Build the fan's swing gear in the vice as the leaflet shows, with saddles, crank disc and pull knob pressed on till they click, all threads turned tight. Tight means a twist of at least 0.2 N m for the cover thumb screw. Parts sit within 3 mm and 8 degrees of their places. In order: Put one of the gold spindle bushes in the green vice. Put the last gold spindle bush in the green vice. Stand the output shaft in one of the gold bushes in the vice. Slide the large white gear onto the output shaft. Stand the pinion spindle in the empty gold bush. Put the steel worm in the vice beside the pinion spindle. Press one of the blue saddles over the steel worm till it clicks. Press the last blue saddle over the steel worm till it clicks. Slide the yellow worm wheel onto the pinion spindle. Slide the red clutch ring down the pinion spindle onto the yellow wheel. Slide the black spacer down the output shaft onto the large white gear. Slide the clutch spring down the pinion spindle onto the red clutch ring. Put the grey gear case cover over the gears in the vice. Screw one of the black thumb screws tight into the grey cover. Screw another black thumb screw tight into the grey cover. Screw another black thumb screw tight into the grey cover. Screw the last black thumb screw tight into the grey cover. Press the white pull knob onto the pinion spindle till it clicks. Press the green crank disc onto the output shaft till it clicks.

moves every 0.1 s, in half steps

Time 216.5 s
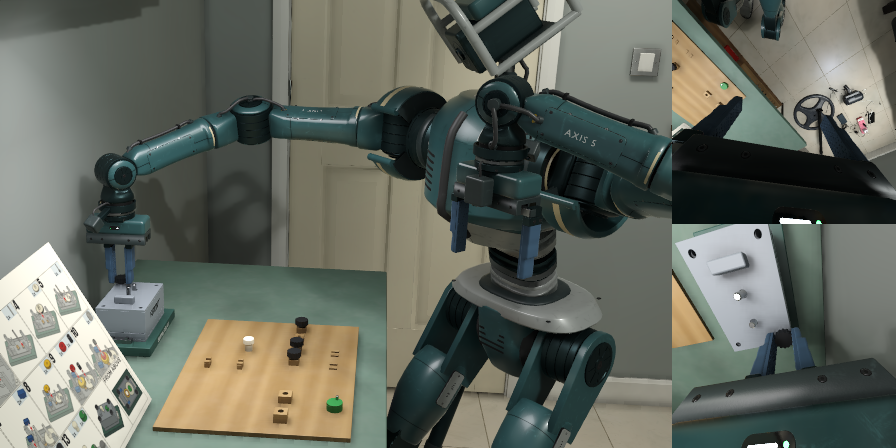C517 R399644616500600500400500504022e458571659 L554590508500600499559499420110e617558475

R500498500500616503500
R500498500501574502500
R500498500501530502500e502494499
Le496506498
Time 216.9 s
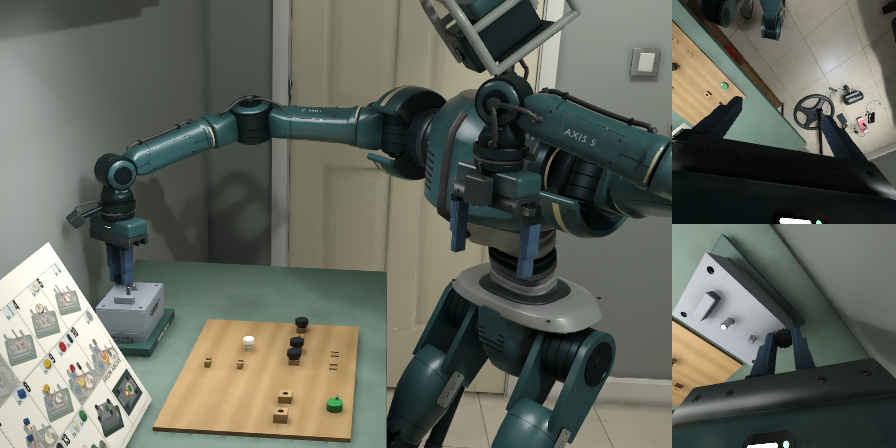C517 R399644616500600500418500557022e458571659 L554590508500600499559499419110e617558475

hold
hold
hold
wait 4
R500498500500450500510
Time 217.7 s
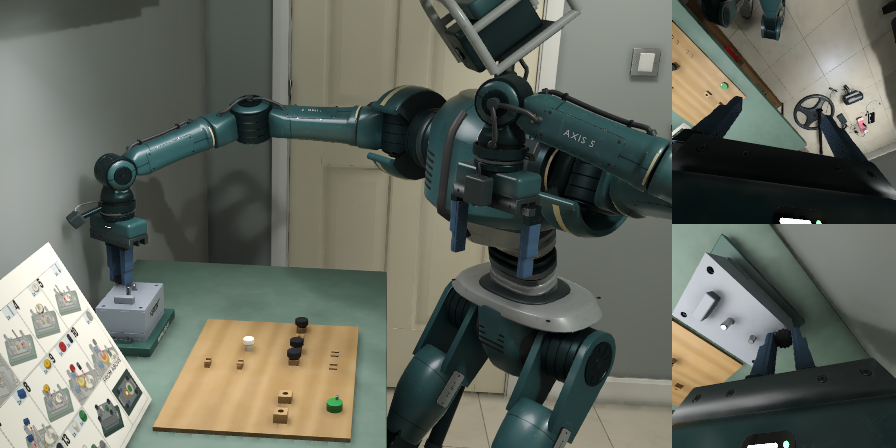C517 R399644616500600500417500556022e458571659 L554590508500600499559499419110e617559475

R500498500500400500505
R500498500500378500500e501498504
R501500502500376500500
R500500500502376499500
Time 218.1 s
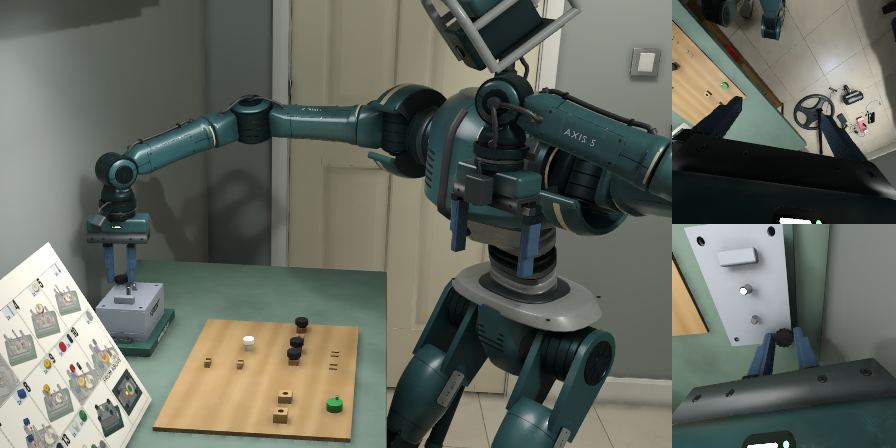C517 R399643616499600500402499481027e458571659 L554590508500600499559499419110e617558475

R501502502502376499500
R500500500500376497500e500500500
R500500500500376497500
R499500498502376499500
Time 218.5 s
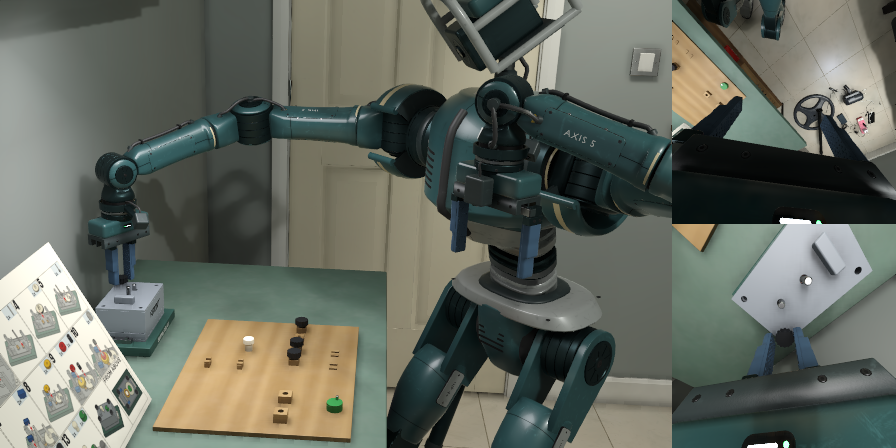C517 R400644616500600500443500418027e459572660 L554590508500600499559499419110e617559475

R500500500502376499500
R501500502502376499500e498498501
R500500500500378497500
R499500498500376497500
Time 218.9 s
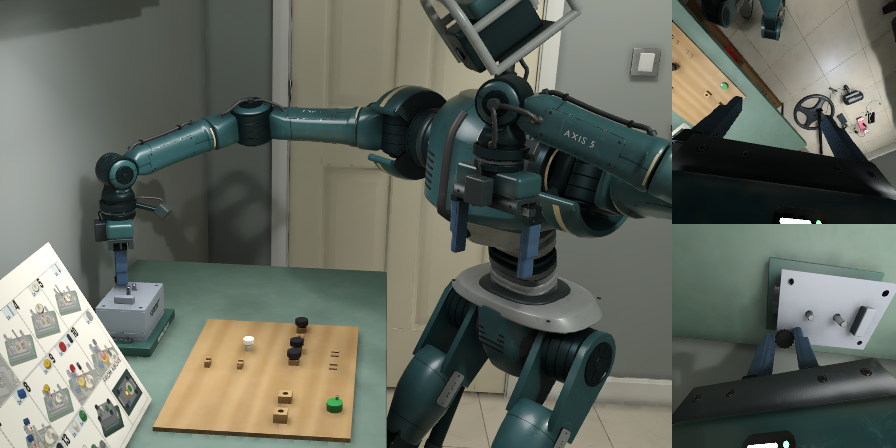C517 R400644616500600500529500404027e459572660 L554590508500600499559499419110e617559475

R500500500499376498500
R501500502500376500500e501500504
R500500500500376500500
R499500498502376499500
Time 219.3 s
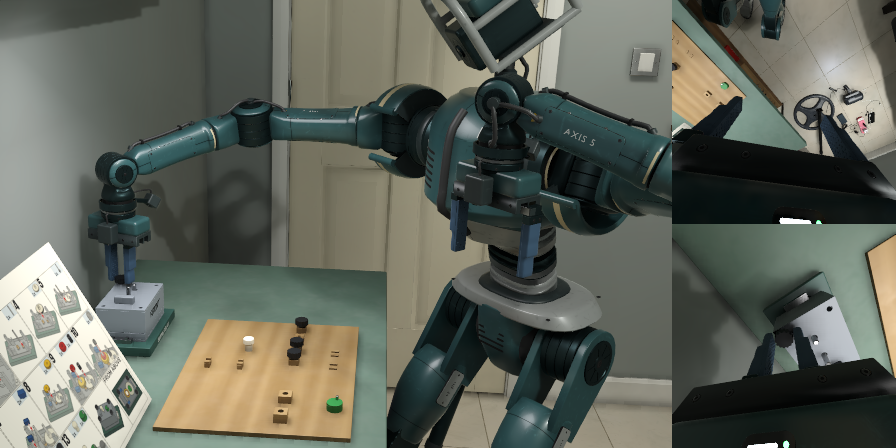C517 R400643616500600499596500473027e459573660 L554590508500600499559499419110e617558475

R500502500502376499500e499502498
R500500500502376499500
R500498500500384500500
R500498500500426500500
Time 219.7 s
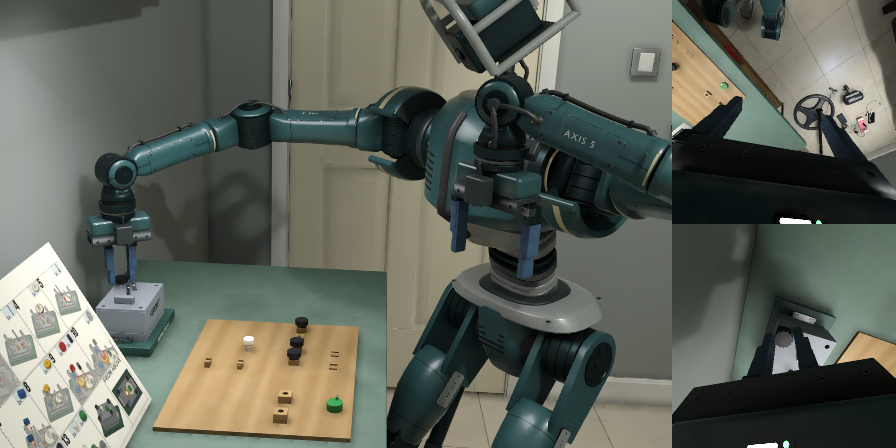C517 R400644616500600500583500556027e459574660 L554590508500600499559499419110e617559475

R500500503500472500500
R500502500
hold
R500500500500508500491
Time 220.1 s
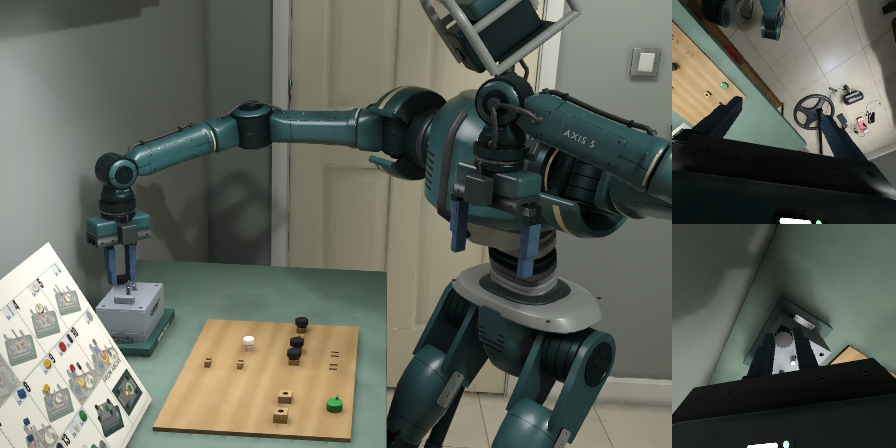C517 R400644616500600500575500566027e459574660 L554590508500600499559499419110e617559475

R500500500500550500500e497494497
R500500500500596500500
R500500500500618500500
R501500502498622501500e498498501
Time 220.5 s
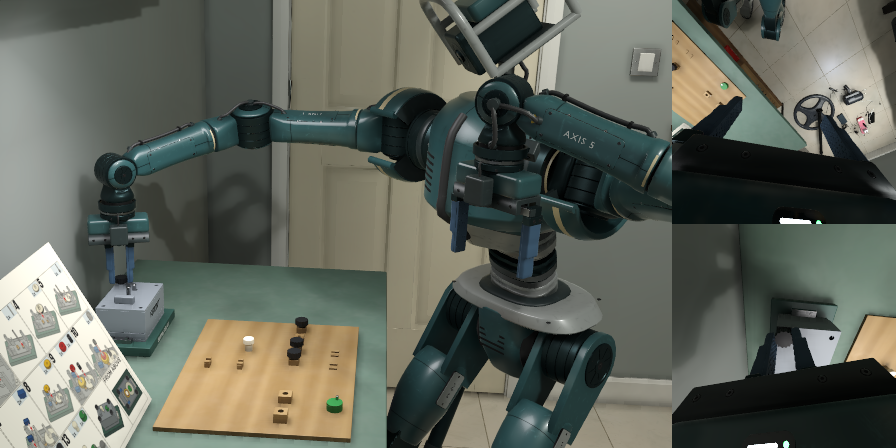C517 R399644616500600500599500516022e459574660 L554590508500600499559499419110e617560475

R501500502500624503495
R501500502501626502504
R501500502500624500500e499494498
R501500502498624501500
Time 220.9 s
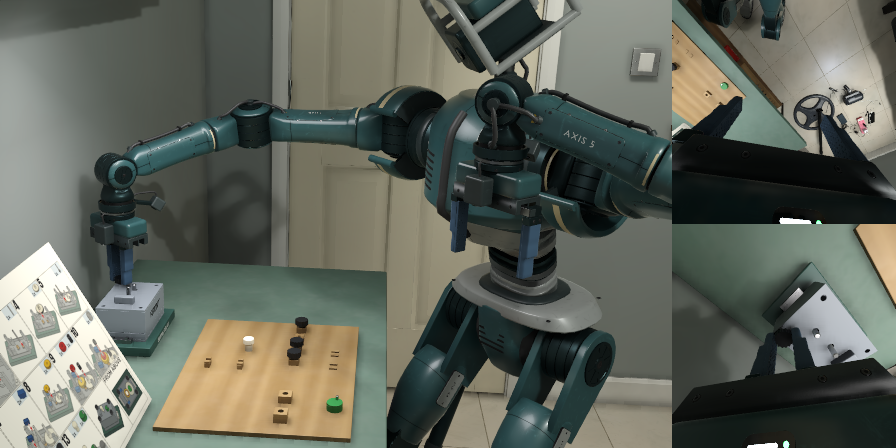C517 R399644616500600500575500433022e459573660 L554590508500600499559499419110e617559475

R501500502500624503500
R501500502500624500500
R501498502500624500500e499494498
R501498502500624500500
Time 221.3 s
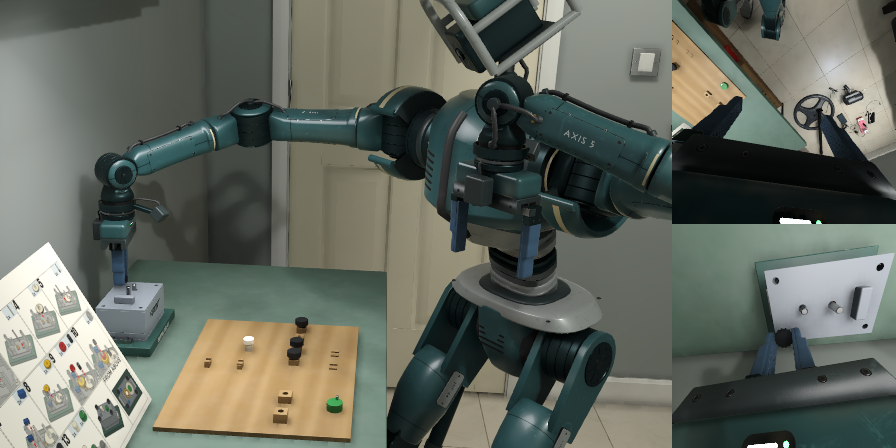C517 R399644616500600500495500400022e459573660 L554590508500600499559499419110e617559475

R501498502501624502500
R501498502500624503500e500494500 Le500500500
R500498500500624503500
R500498500498624501500
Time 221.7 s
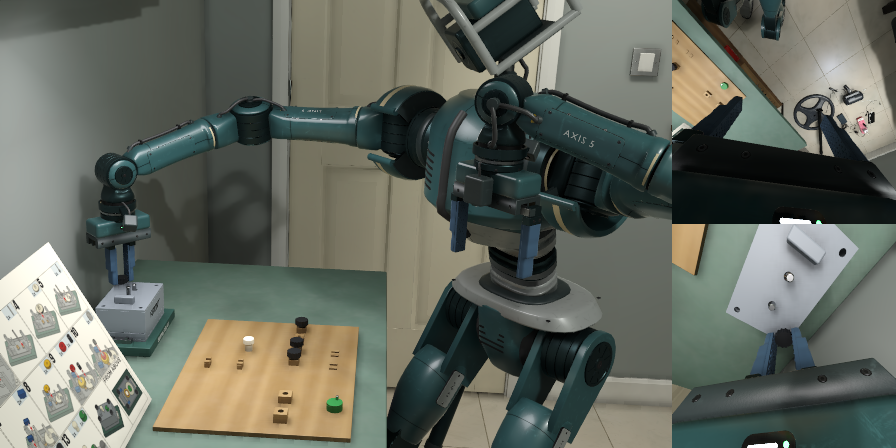C517 R399644616500600500419500441022e458572659 L554590508500600499559499419110e617559475

R500498500498624501500e500494500
R500498500500624503500
R500498500500624503500
R500498500500616503500
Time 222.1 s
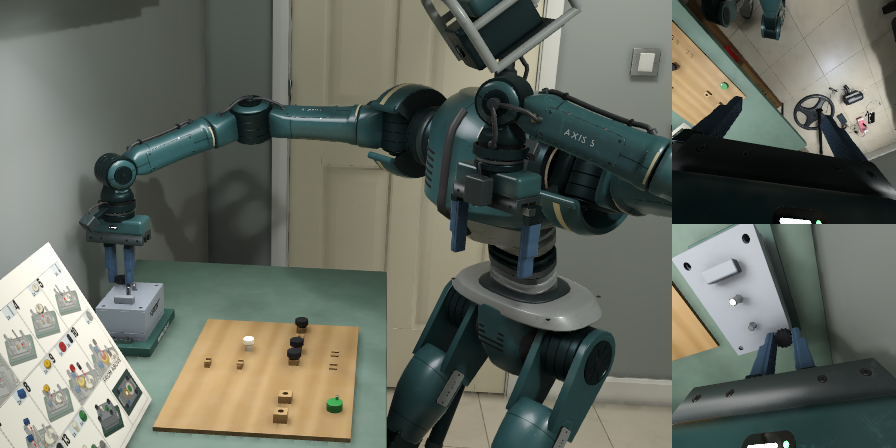C517 R399644616500600500403500526022e458571659 L554590508500600499559499419110e617559475

R500498500500574503500e500494500 Le501500502
R500498500501530502500
hold
R500498500500500500500
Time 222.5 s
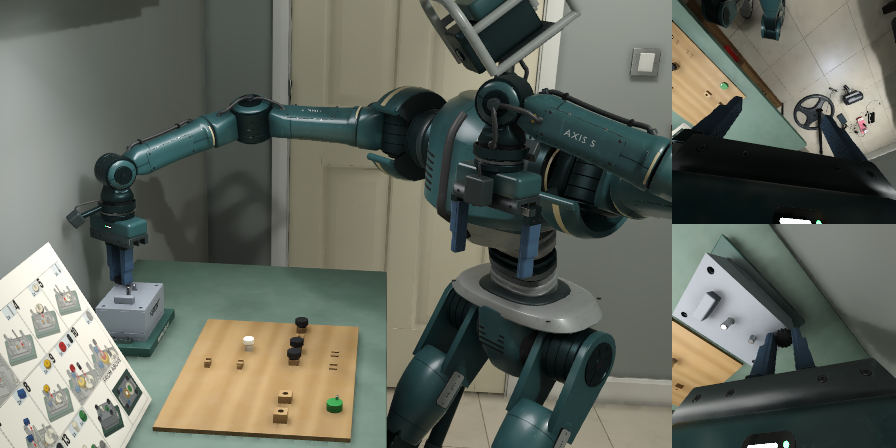C517 R399644616500600500418500557022e458571659 L554590508500600499559499419110e617559475

hold
hold
R500498500500450500510
R500498500500400500505
R501500502500378500500e503500503
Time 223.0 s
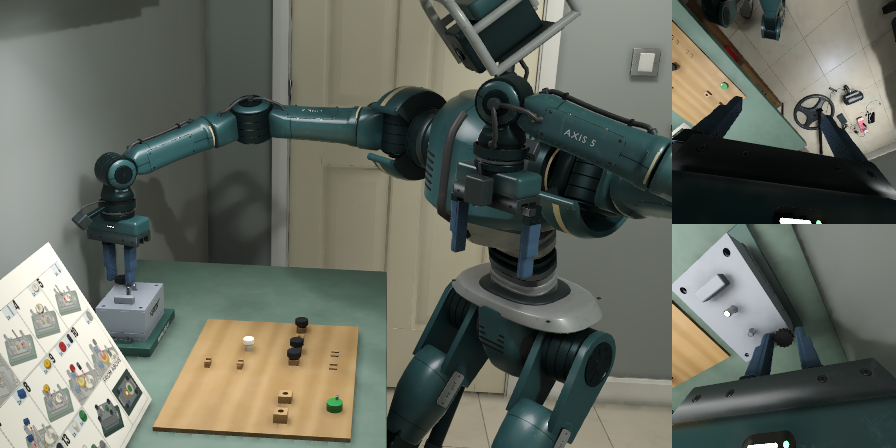C517 R399644616500600500407500536032e458571659 L554590508500600499559499419110e617558475

R500502500502376499500
R500500500502376499500
R500500500500376497500
R500500500500376497500e501502502
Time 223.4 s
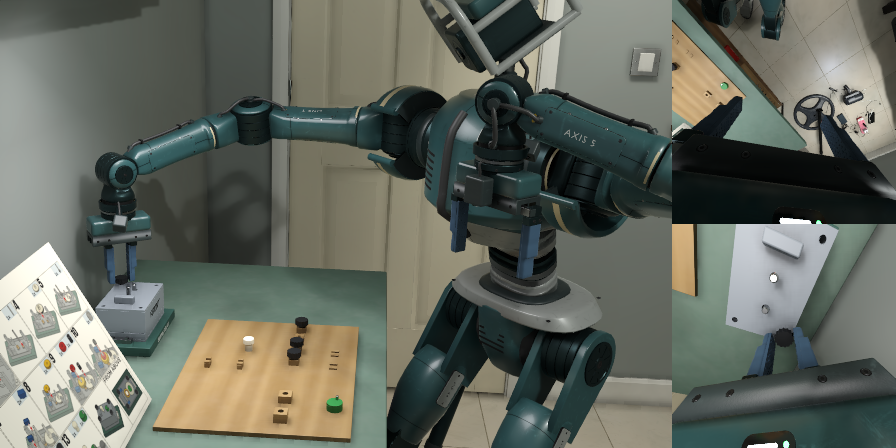C517 R399644616500600500413500450027e458572659 L554590508500600499559499419110e617558475

R500500500500376497500
R500500500500376500500
R500502500500376500500e501500504
R500500500502376499500
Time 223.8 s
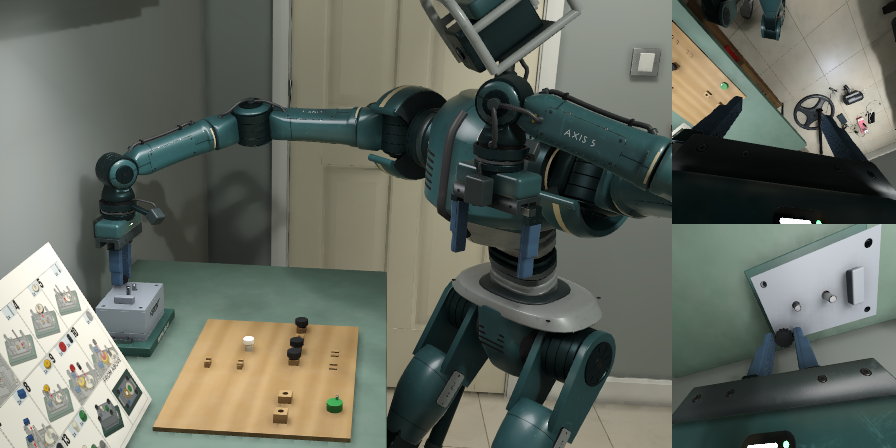C517 R400644616500600500496500400027e459572660 L554590508500600499559499419110e617558475

R500498500502376499500
R500500500500378497500
R501502502500378497500e497500497
R500500500502376499500
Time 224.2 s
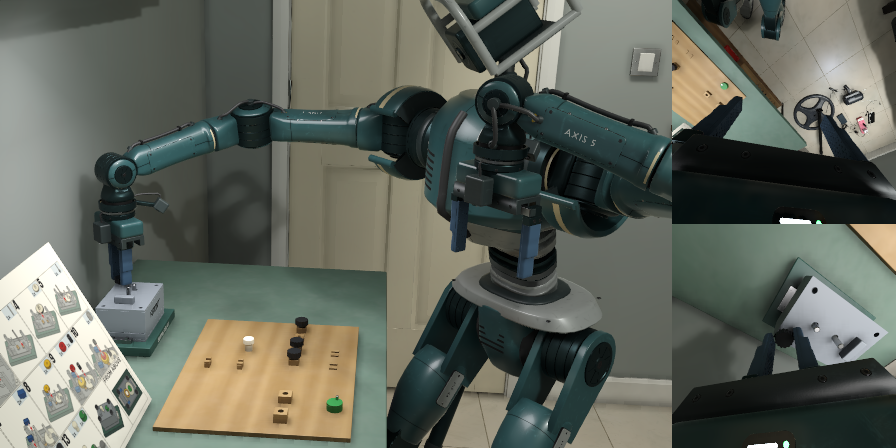C517 R400644616501600500575499433027e459573660 L554590508500600499559499419110e617558475

R500498500500376500500
R500502500502376499500
R500502500502376499500e497502497
R499500498499376498500
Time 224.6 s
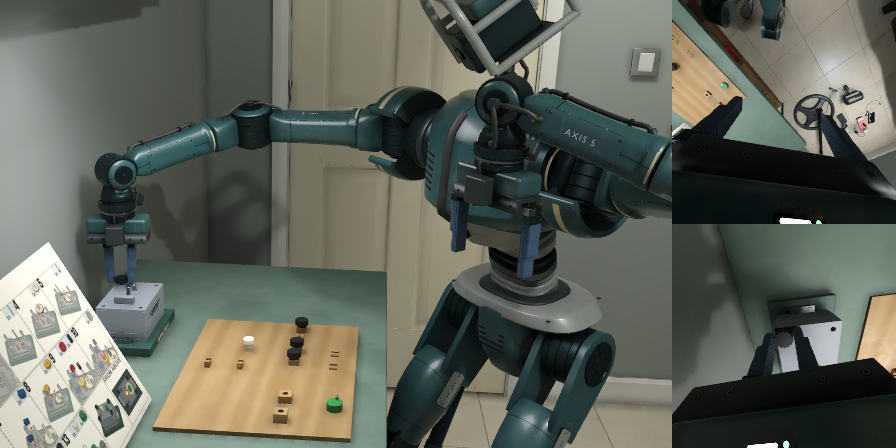C517 R400644616500600500599500516027e459574660 L554590508500600499559499419110e617559475

R500498500499384498500
R501500502500426500500
R500500500500470500500
hold
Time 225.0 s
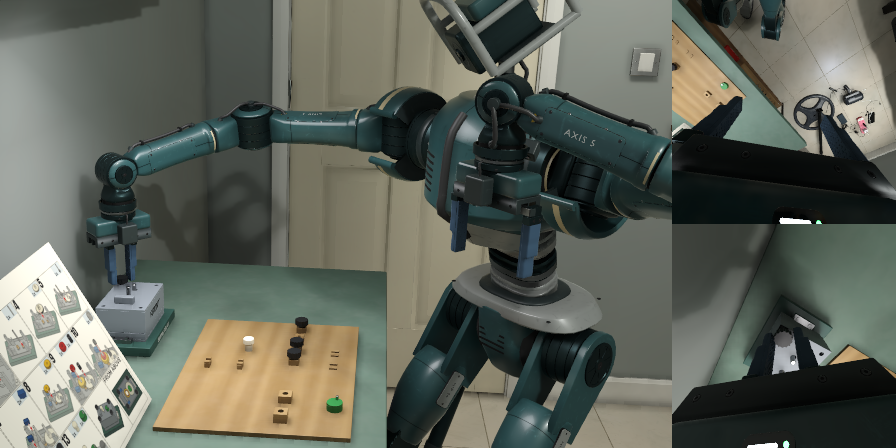C517 R400644616500600500575500566027e459574660 L554590508500600499559499419110e617559475

hold
hold
hold
R500502500
hold
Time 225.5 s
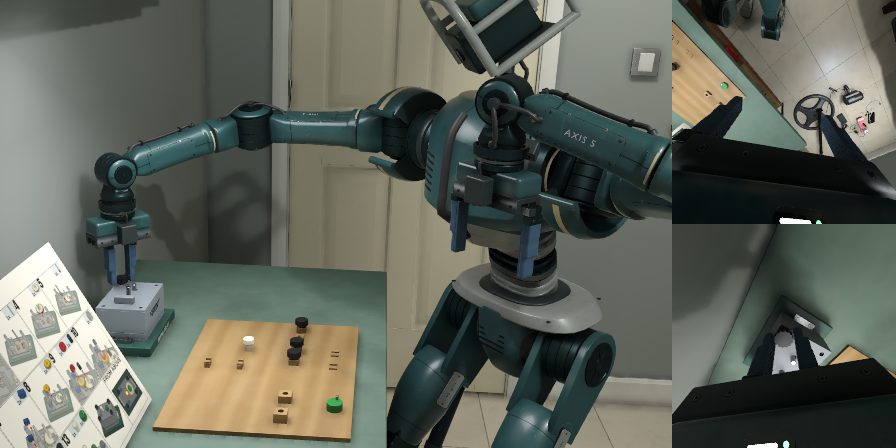C517 R400644616500600500575500566027e459574660 L554590508500600499559499419110e617559475

hold
hold
R500500500501548502473e497494497
R500500500501596502500
R500500500498616501500
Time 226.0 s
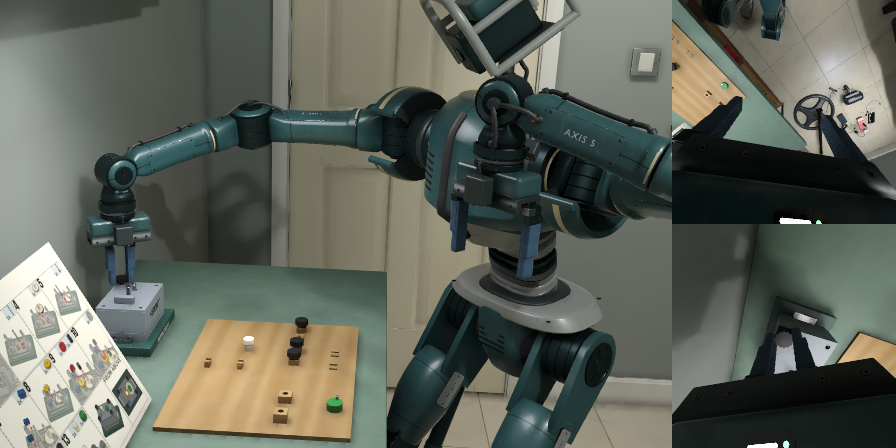C517 R399644616500600500592500539022e459574660 L554590508500600499559499419110e617559475

R500500500498618501500e501492502
R500500500498618501500
R500500500500618503500
R501500502500618503500
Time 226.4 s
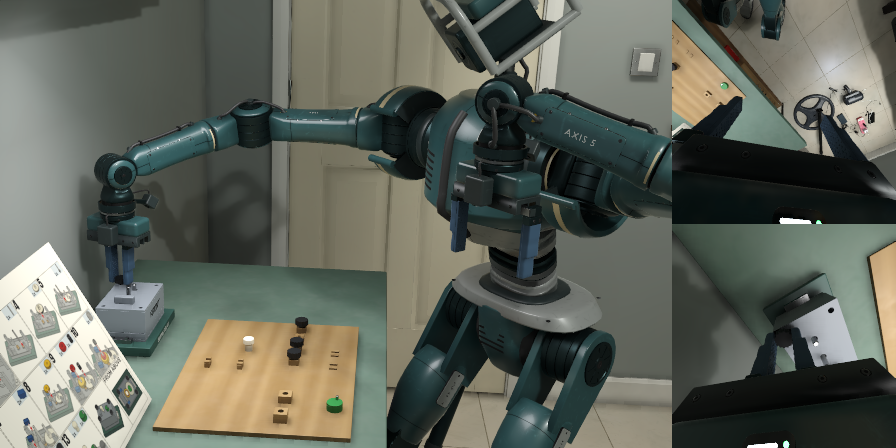C517 R399644616500600500590500456022e459573659 L554590508500600499559499419110e617558475

R501500502500620503500e500494503
R501500502500620500500 Le497502500
R500500500500618500500
R500500500501618502500
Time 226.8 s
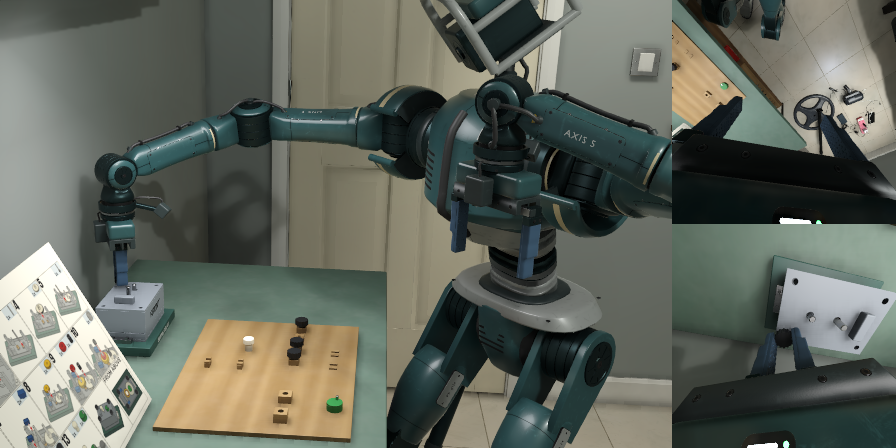C517 R399644616500600500527500404022e459573659 L554590508500600499559499419110e617559475

R501500502500620503500e500492503
R501500502500620503500
R500500500498614501500
R498500501500574500500
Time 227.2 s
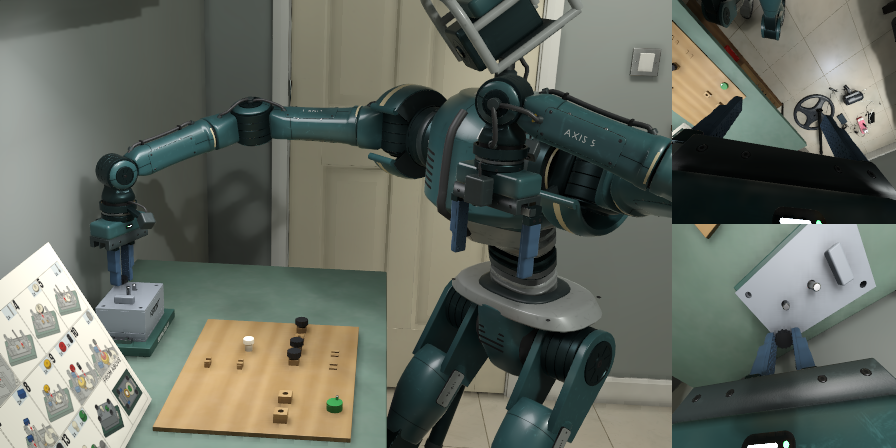C517 R400644616500600500447500415023e459572660 L554590508500600499559499419110e617558475

R498500501500530500500
hold
hold
R501500502500502500510
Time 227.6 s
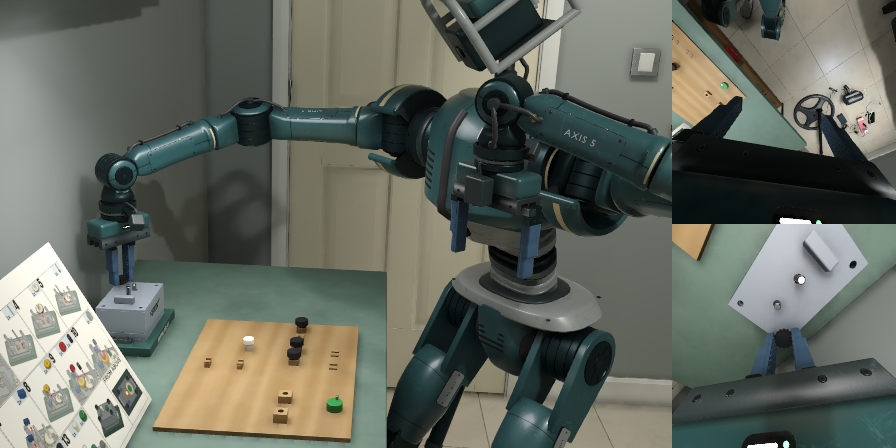C517 R399644616500600500437500422022e459572659 L554590508500600499559499419110e617558475

R501500502500502500507
R500500500
hold
hold
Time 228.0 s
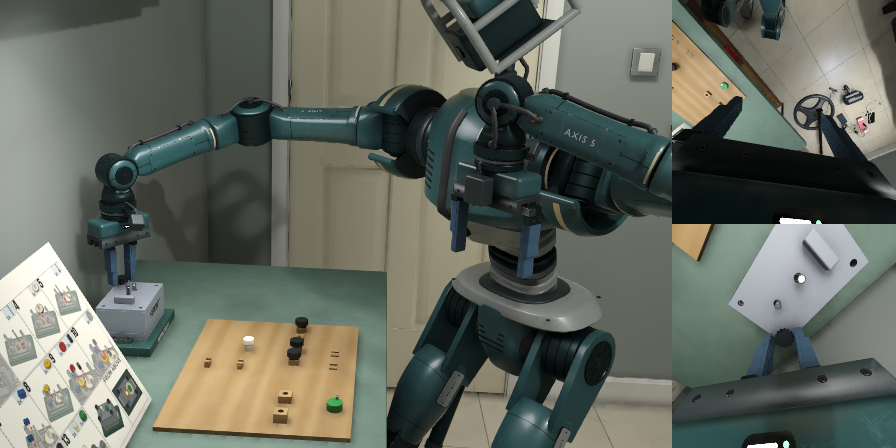C517 R400644616500600500436500423029e459572660 L554590508500600499559499419110e617558475

hold
R512476498500498500500
R530456496500494500500
R565462494500488500500e517472553
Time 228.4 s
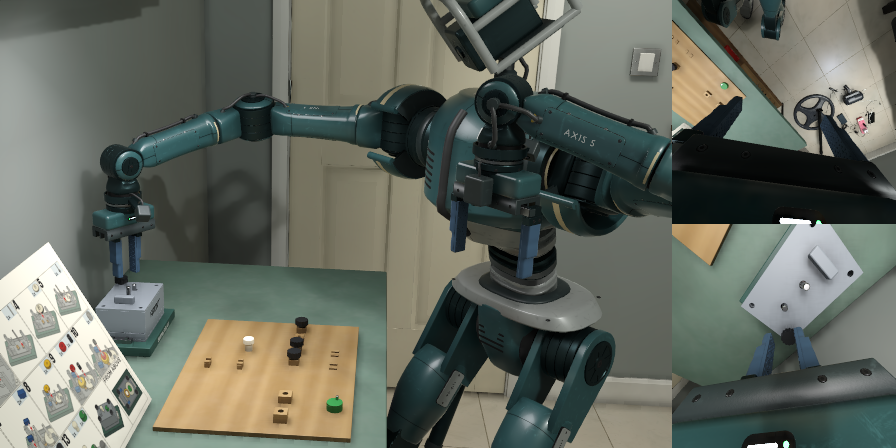C517 R404638616499600500439499421029e459570663 L554590508500600499559499419110e617558475

R595484490500484500500
R609498488499482498500
R612502486499480498500
R612500486500478497500
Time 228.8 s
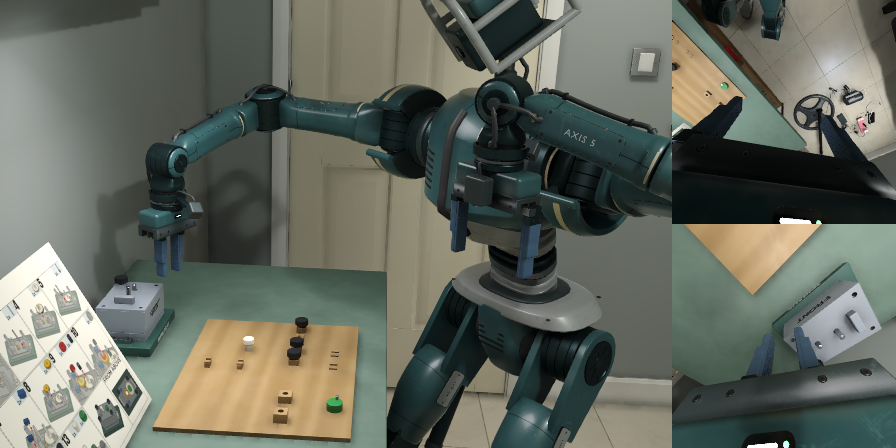C517 R426638614499600500450499413029e464568676 L554590508500600499559499419110e617558475

R612500486500478497500
R612500486499480498500
R614502488499480498500
R614502488502480499500e511496517
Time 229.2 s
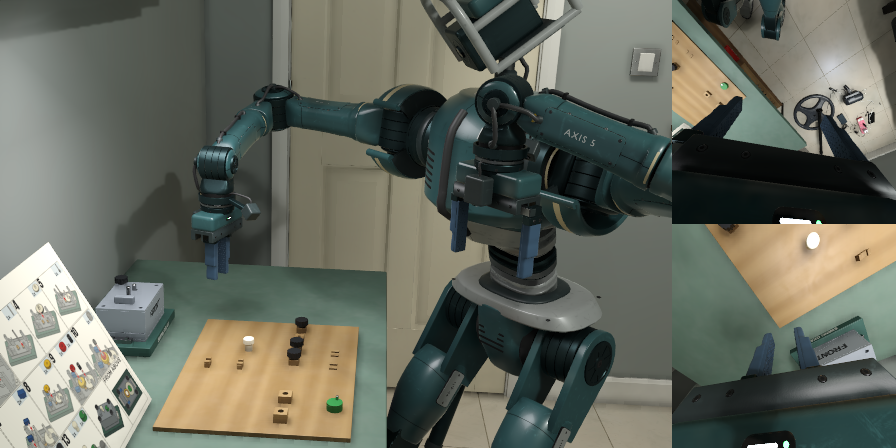C517 R450638612499600499464499407029e468569683 L554590508500600499559499419110e617558475

R614500488502480499500
R612498486500480497500
R611500487500480497500
R608508487499480498500
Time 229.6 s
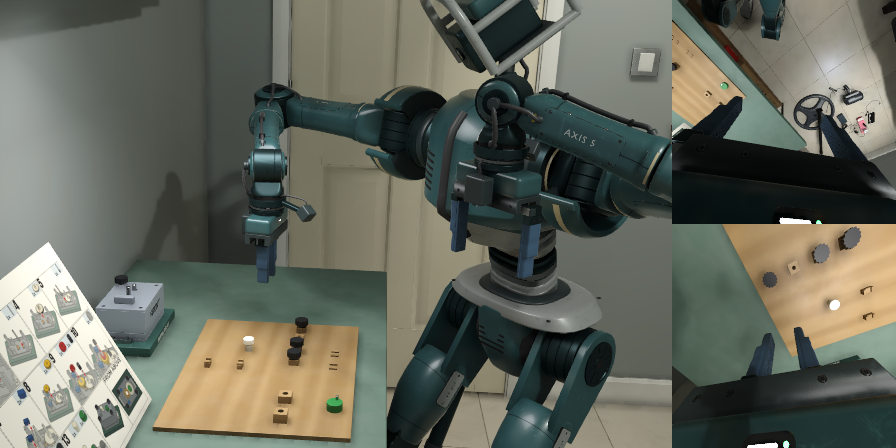C517 R473638610499600500477500403029e468568683 L554590508500600499559499419110e617559475

R602516486499480498500
R583536492500484497500
R557554495502490499500e478510464
R532562498500494500500
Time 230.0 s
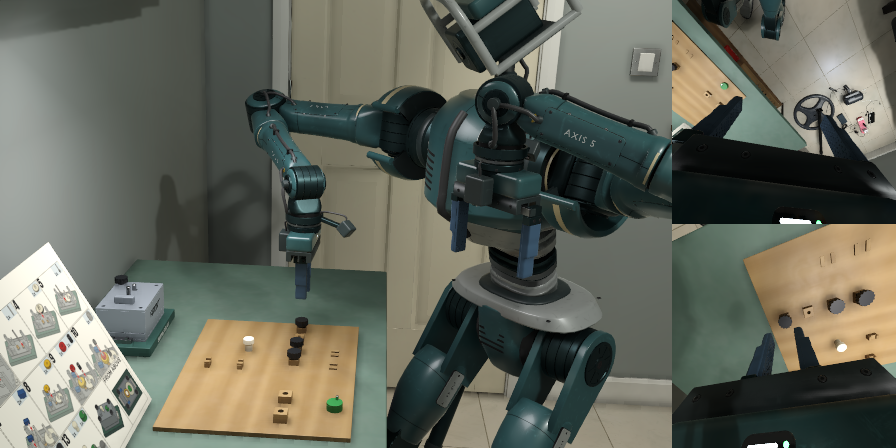C517 R488646608500600500487500401029e465570677 L554590508500600499559499419110e617559475

R514554499
R506534501
hold
hold
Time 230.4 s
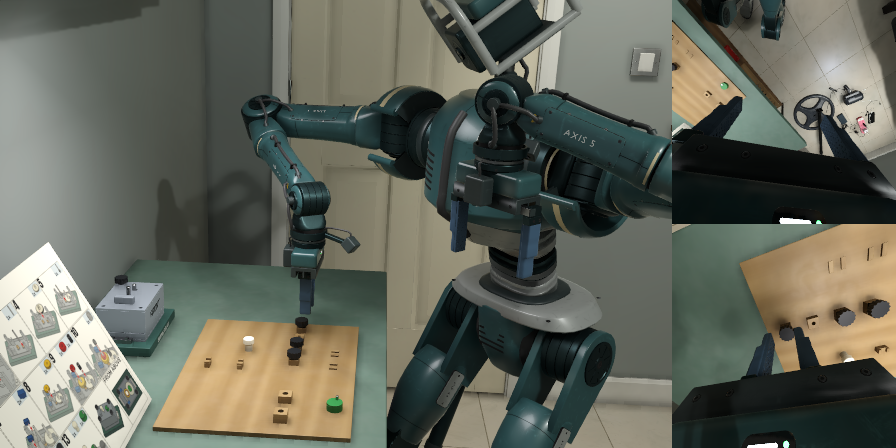C517 R489652608499600500488500401029e463573674 L554590508500600499559499419110e617559475

hold
hold
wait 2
R496516498500500500506
R496532498
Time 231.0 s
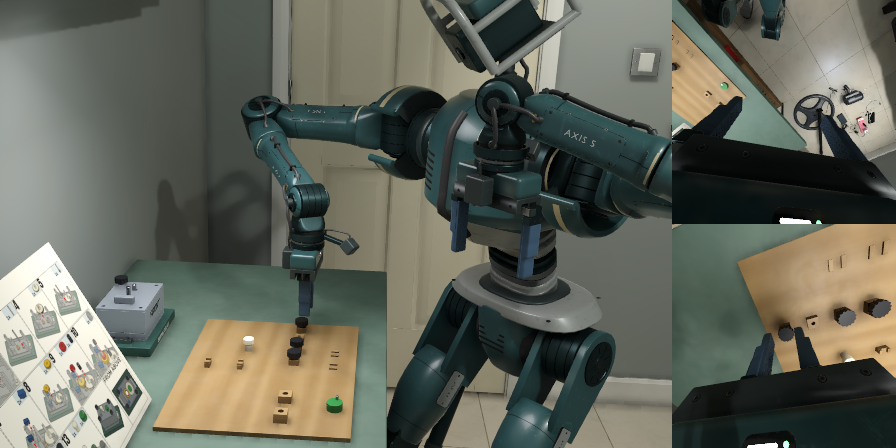C517 R489654608500600500488500401034e463574674 L554590508500600499559499419110e617559475

R499538498
R500532500
R500520500
R500508500
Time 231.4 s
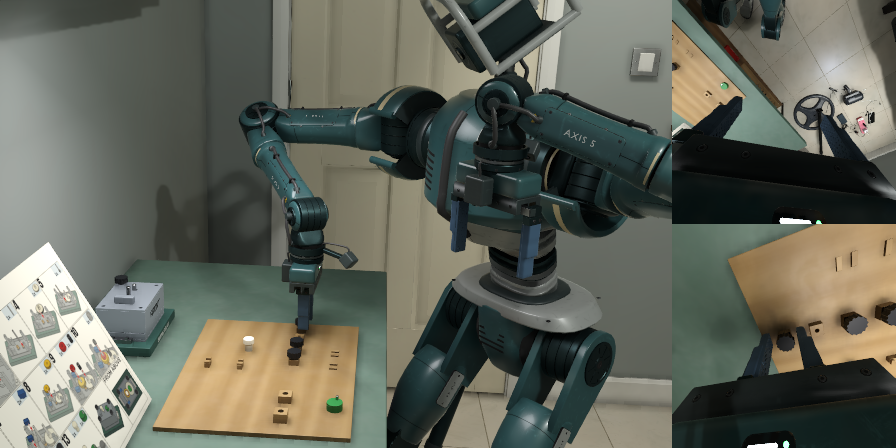C517 R489660608500600500488500401035e463576672 L554590508500600499559499419110e617559475

hold
hold
R500500500500500500465
hold
hold
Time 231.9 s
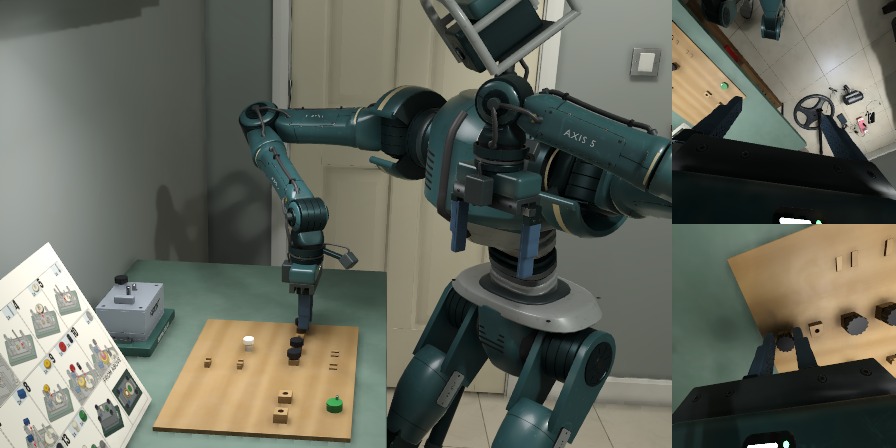C517 R489660608500600500488500401023e463577672 L554590508500600499559499419110e617559475

hold
hold
hold
R500478500
R499452498
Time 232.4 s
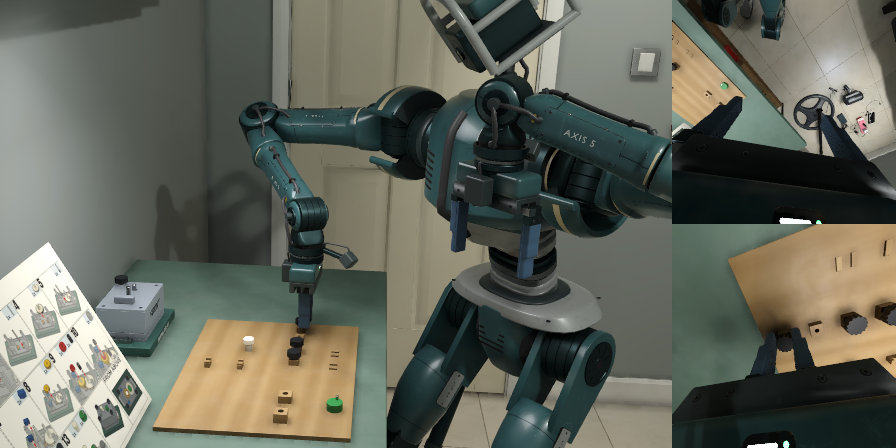C517 R489658608500600500488500401022e463576673 L554590508500600499559499419110e617559475

R499422498
R496406498e509458521 Le500500500
R477404493502496499500
R451416488502490499500
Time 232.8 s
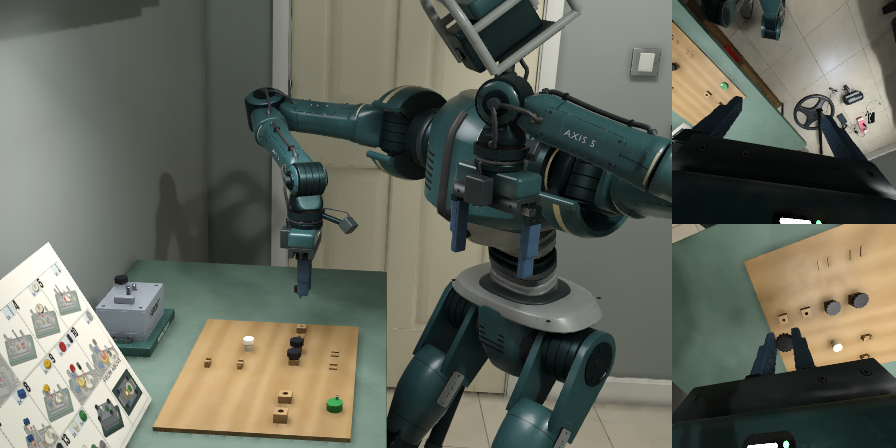C517 R487640607499600500489500401022e465569677 L554590508500600499559499419110e617559475

R422446481502486499500
R404478477500482500500
R395496475500480500500
R392500475498478501500e490494478
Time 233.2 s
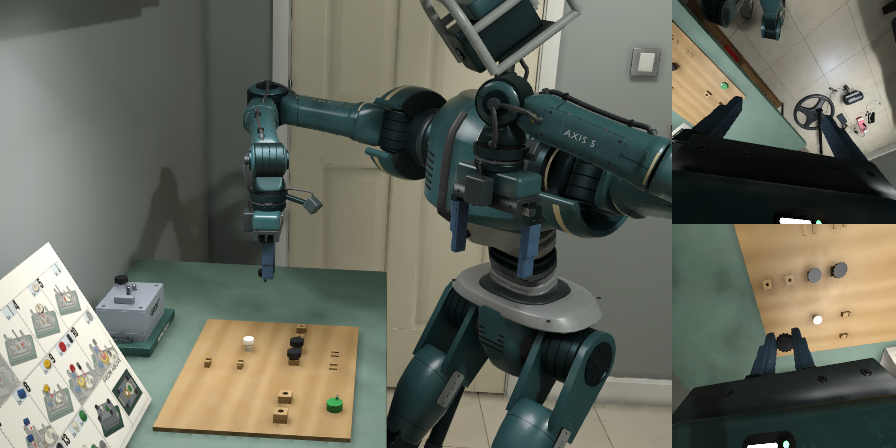C517 R469633602501600500501500400022e465566676 L554590508500600499559499419110e617559475

R392500475498478501500e487492472
R392500475500480503500e485492466
R392502475500480503500
R392500475501478502500
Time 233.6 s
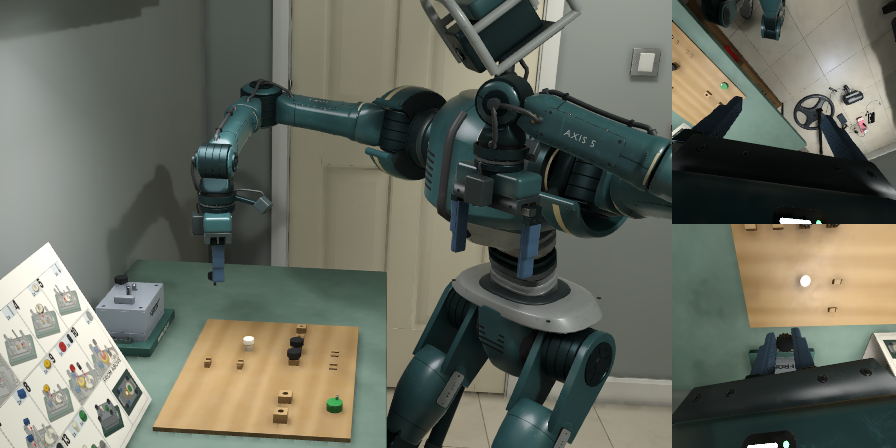C517 R449633597500600500514499401022e462565669 L554590508500600499559499419110e617559475

R392500475501478502500
R392500475500480503500
R393504473500480503500
R400508476498480501500e487506433
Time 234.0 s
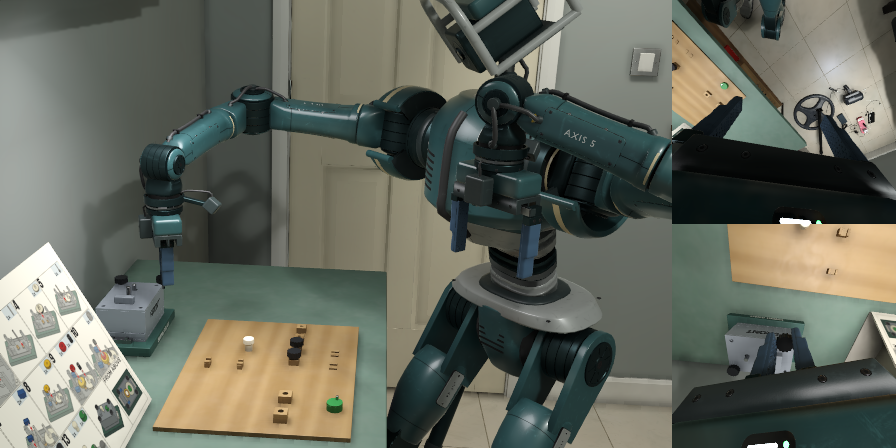C517 R424633591501600500531499405022e458566657 L554590508500600499559499419110e617559475

R429524483501486502500
R460534492500492503500
R485530497
hold
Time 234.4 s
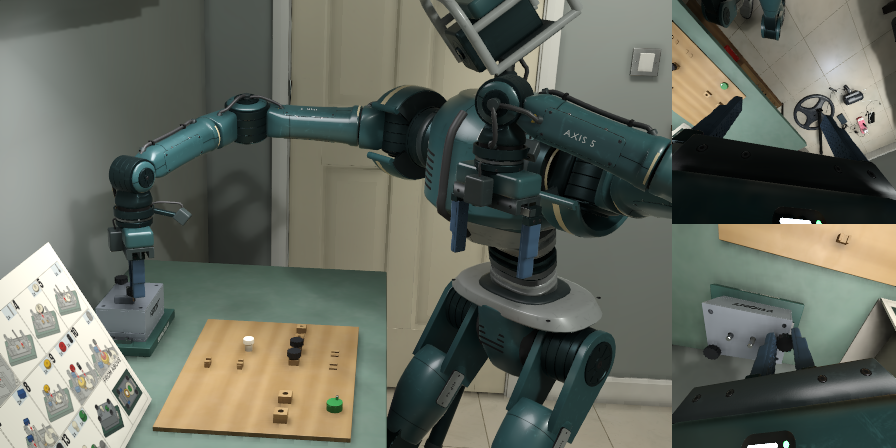C517 R414638588500600499538499407022e457569648 L554590508500600499559499419110e617559475

hold
hold
hold
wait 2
R510508502
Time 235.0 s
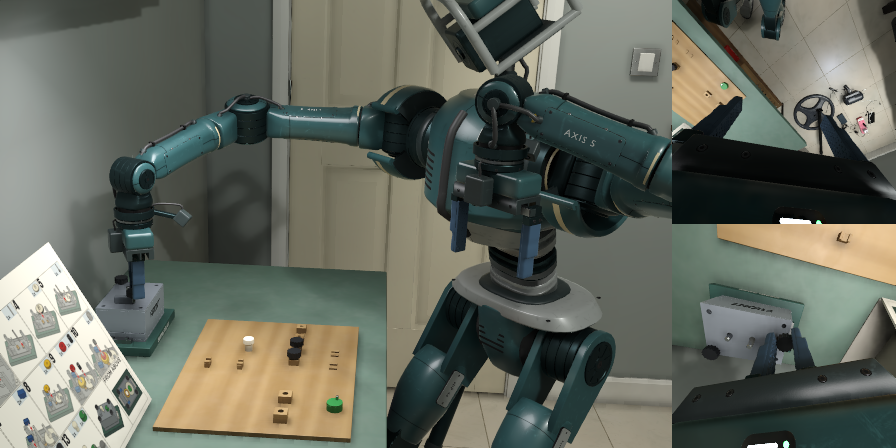C517 R414639588500600499538499407022e457569648 L554590508500600499559499419110e617559475

R517514505
R514518504501500502500
R507516502
R503516500
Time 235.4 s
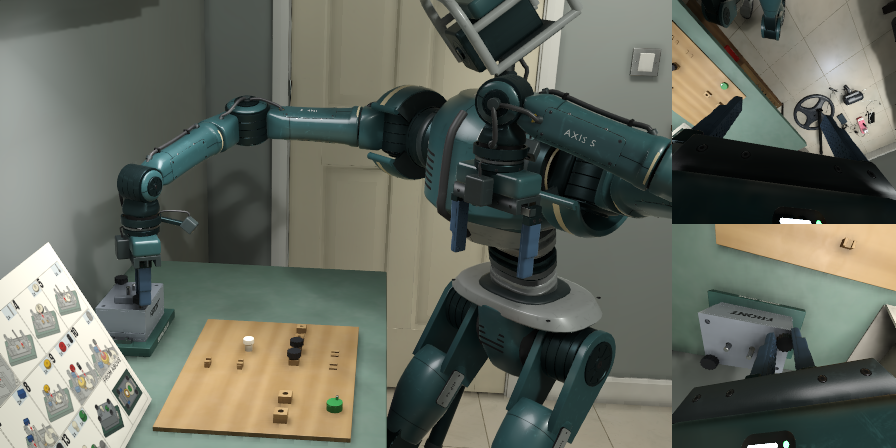C517 R417642589499600500538500407022e457570650 L554590508500600499559499419110e617559475

R500514500
hold
hold
hold
R499504498500550500505
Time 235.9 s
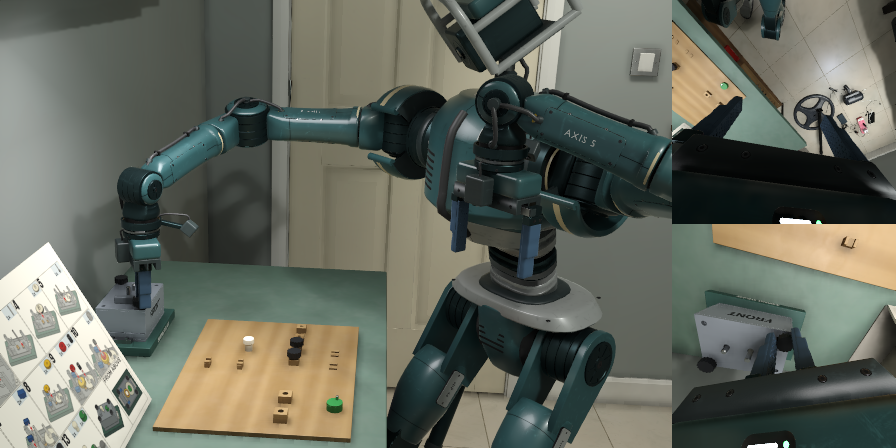C517 R417643588499600499538500407022e457571650 L554590508500600499559499419110e617559475

R500504497499600498500e499496493 Le500500500
R499504496500622500500
R499504496500624500500
R496504495498626501500e500496490
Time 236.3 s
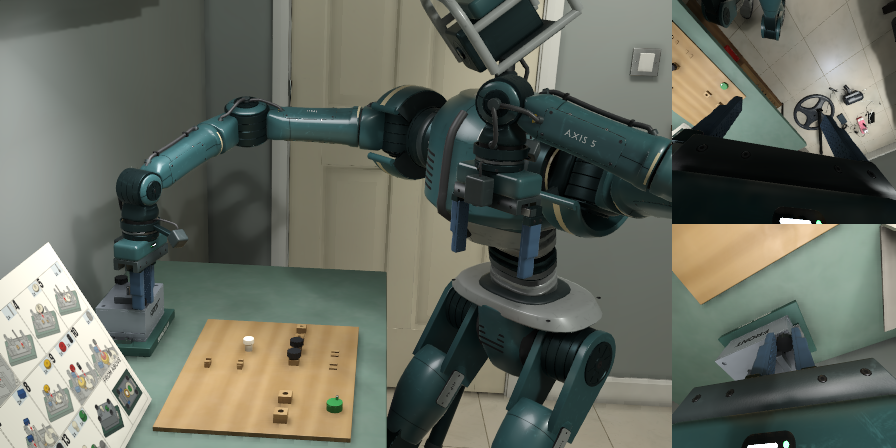C517 R417643587500600500462500407022e457570648 L554590508500600499559499419110e617559475

R496504498498626501500
R494502499498626501500
R494502499500626500500
R494502502500626500500e501496494
